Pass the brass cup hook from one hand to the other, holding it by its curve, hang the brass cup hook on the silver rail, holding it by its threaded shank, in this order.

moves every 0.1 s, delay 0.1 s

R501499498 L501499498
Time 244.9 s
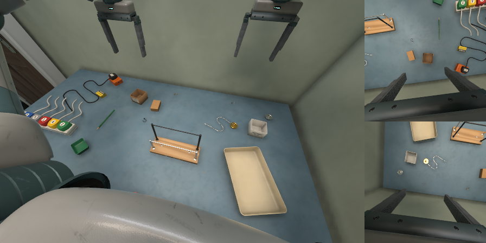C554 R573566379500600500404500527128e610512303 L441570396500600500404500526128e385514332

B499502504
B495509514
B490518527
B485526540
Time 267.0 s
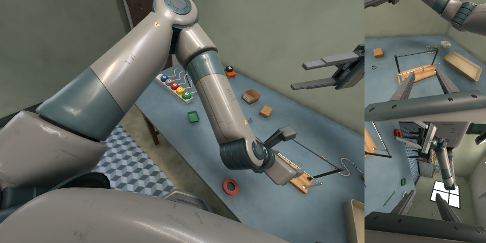C554 R595562339403524503476403497070e655569255 L585602283581557510531472409069e493526341

L496482499
hold
hold
L499498499
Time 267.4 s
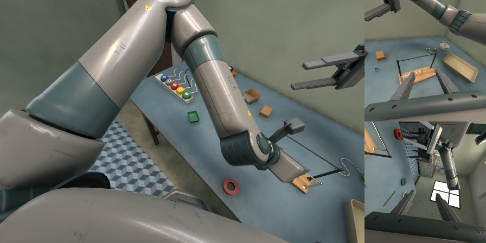C554 R595562339403524503476403497070e655569255 L584597283581557510531472409069e491519340

hold
hold
hold
hold
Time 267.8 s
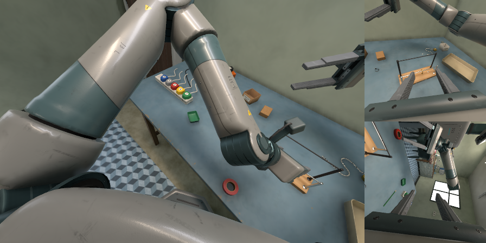C554 R595562339403524503476403497070e655569255 L584597283581557510531472409069e490519340

hold
hold
hold
hold
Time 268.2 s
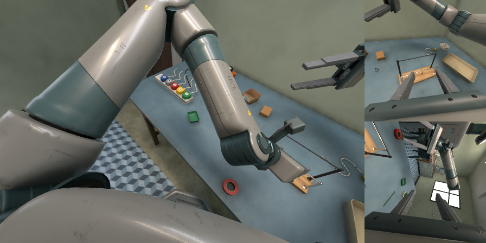C554 R595562339403524503476403497070e655569255 L584596283581557510531472409069e490519340

hold
hold
hold
hold
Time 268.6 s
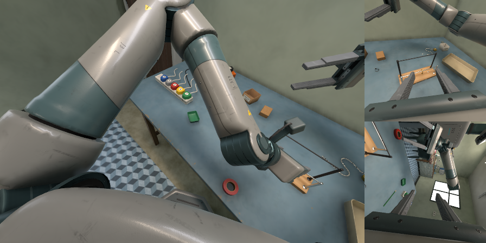C554 R595562339403524503476403497070e655569255 L584596283581557510531472409069e490519340

done
